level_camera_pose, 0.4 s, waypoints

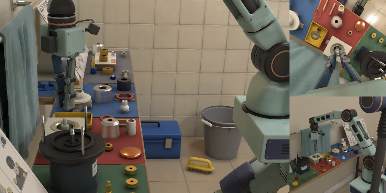R -180 394 995, 1 100 0, 76 -1 -65, 15. Base. Camera 521, 1 36 93, 100 -3 0
R455599499501600500576499435015 B500500500

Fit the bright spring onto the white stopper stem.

R454603498500600500576499435000 B499500500
